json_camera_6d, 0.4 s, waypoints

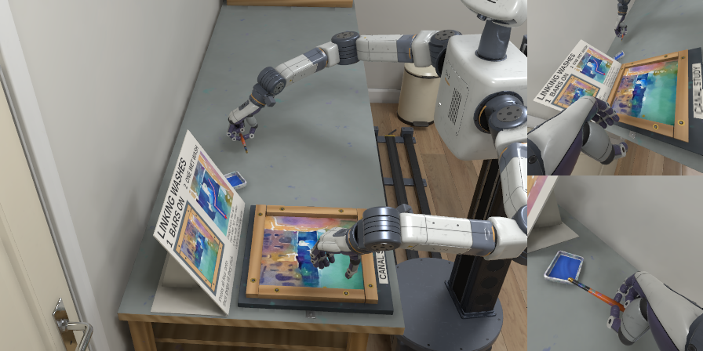R -71 -114 1859, 3 86 51, -99 9 -10, 0, tips 17 37 105, 19 56 107, 6 45 63, -10 42 56, -22 42 51. L 168 202 1258, 1 79 61, 65 46 -60, 40, tips 15 -19 124, 21 -74 125, 4 -74 125, -12 -75 122, -27 -77 109. Base. Camera 1934, -1 -79 -61
{"right": {"position": [-0.071, -0.114, 1.859], "rotation": [0.131, 0.498, -0.857, -0.991, 0.088, -0.101], "gripper": 0.000, "thumb": [0.017, 0.037, 0.105], "index": [0.019, 0.056, 0.107], "middle": [0.006, 0.045, 0.063], "ring": [-0.010, 0.042, 0.056], "little": [-0.022, 0.042, 0.051]}, "left": {"position": [0.168, 0.202, 1.258], "rotation": [0.756, -0.405, 0.515, 0.655, 0.455, -0.603], "gripper": 0.040, "thumb": [0.015, -0.019, 0.124], "index": [0.021, -0.074, 0.125], "middle": [0.004, -0.074, 0.125], "ring": [-0.012, -0.075, 0.122], "little": [-0.027, -0.077, 0.109]}, "base": [0.000, 0.000, 0.000]}

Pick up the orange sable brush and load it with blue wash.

{"right": {"position": [-0.085, -0.088, 1.790], "rotation": [0.026, 0.067, -0.997, -0.999, 0.027, -0.024], "gripper": 0.001, "thumb": [0.020, 0.052, 0.095], "index": [0.023, 0.039, 0.096], "middle": [0.006, 0.045, 0.062], "ring": [-0.011, 0.042, 0.056], "little": [-0.022, 0.042, 0.051]}, "left": {"position": [0.168, 0.202, 1.258], "rotation": [0.756, -0.405, 0.515, 0.655, 0.455, -0.604], "gripper": 0.041, "thumb": [0.015, -0.018, 0.124], "index": [0.021, -0.074, 0.125], "middle": [0.004, -0.075, 0.125], "ring": [-0.012, -0.075, 0.122], "little": [-0.027, -0.076, 0.109]}, "base": [0.000, 0.000, 0.000]}
